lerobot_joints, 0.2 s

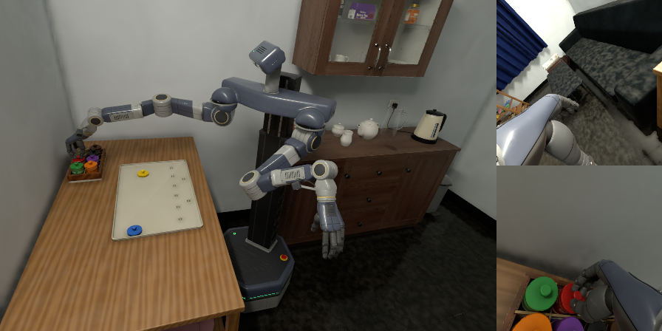R joints 66 89 -102 26 84 -50 28, 496 -764 90, 0 0 -100, 48 -88 0, 9, tips 15 35 124, 24 59 125, 6 59 125, -10 43 56, -22 42 51. L joints -20 61 66 116 -46 -94 -36, 421 415 146, 0 -1 -100, -77 -64 0, 96, tips 15 12 123, 21 -106 124, 4 -106 125, -13 -107 122, -28 -104 102. Torso joints 518. Base. Camera 1164 498 817, -77 -39 -50, -50 86 9
{"right_j1.pos": 65.6, "right_j2.pos": 88.7, "right_j3.pos": -102.1, "right_j4.pos": 25.5, "right_j5.pos": 84.2, "right_j6.pos": -49.5, "right_j7.pos": 27.5, "right_grip.pos": 10, "right_thumb_x.pos": 15.0, "right_thumb_y.pos": 34.8, "right_thumb_z.pos": 124.2, "right_index_x.pos": 23.8, "right_index_y.pos": 58.6, "right_index_z.pos": 125.0, "right_middle_x.pos": 5.7, "right_middle_y.pos": 59.4, "right_middle_z.pos": 124.6, "right_ring_x.pos": -9.9, "right_ring_y.pos": 42.9, "right_ring_z.pos": 56.0, "right_little_x.pos": -21.9, "right_little_y.pos": 41.6, "right_little_z.pos": 51.0, "left_j1.pos": -19.6, "left_j2.pos": 61.2, "left_j3.pos": 65.6, "left_j4.pos": 116.2, "left_j5.pos": -45.9, "left_j6.pos": -94.3, "left_j7.pos": -36.3, "left_grip.pos": 100, "left_thumb_x.pos": 15.0, "left_thumb_y.pos": 12.0, "left_thumb_z.pos": 123.1, "left_index_x.pos": 21.1, "left_index_y.pos": -105.7, "left_index_z.pos": 124.2, "left_middle_x.pos": 4.0, "left_middle_y.pos": -106.2, "left_middle_z.pos": 125.3, "left_ring_x.pos": -12.5, "left_ring_y.pos": -106.9, "left_ring_z.pos": 121.5, "left_little_x.pos": -28.1, "left_little_y.pos": -104.4, "left_little_z.pos": 102.2, "t1.pos": 518.1, "forward.pos": 0.0, "left.pos": 0.0, "turn_left.pos": 0.0}

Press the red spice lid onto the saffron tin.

{"right_j1.pos": 64.6, "right_j2.pos": 86.9, "right_j3.pos": -101.7, "right_j4.pos": 23.5, "right_j5.pos": 83.8, "right_j6.pos": -48.2, "right_j7.pos": 26.7, "right_grip.pos": 0, "right_thumb_x.pos": 17.0, "right_thumb_y.pos": 50.9, "right_thumb_z.pos": 119.0, "right_index_x.pos": 22.6, "right_index_y.pos": 50.4, "right_index_z.pos": 122.3, "right_middle_x.pos": 5.6, "right_middle_y.pos": 51.9, "right_middle_z.pos": 121.1, "right_ring_x.pos": -10.1, "right_ring_y.pos": 42.4, "right_ring_z.pos": 55.8, "right_little_x.pos": -21.2, "right_little_y.pos": 40.8, "right_little_z.pos": 51.6, "left_j1.pos": -19.9, "left_j2.pos": 61.2, "left_j3.pos": 65.4, "left_j4.pos": 116.2, "left_j5.pos": -46.2, "left_j6.pos": -94.2, "left_j7.pos": -36.0, "left_grip.pos": 100, "left_thumb_x.pos": 15.0, "left_thumb_y.pos": 12.0, "left_thumb_z.pos": 123.1, "left_index_x.pos": 21.1, "left_index_y.pos": -105.7, "left_index_z.pos": 124.2, "left_middle_x.pos": 4.0, "left_middle_y.pos": -106.2, "left_middle_z.pos": 125.3, "left_ring_x.pos": -12.5, "left_ring_y.pos": -106.9, "left_ring_z.pos": 121.5, "left_little_x.pos": -28.1, "left_little_y.pos": -104.4, "left_little_z.pos": 102.2, "t1.pos": 518.1, "forward.pos": 0.0, "left.pos": 0.0, "turn_left.pos": 0.0}
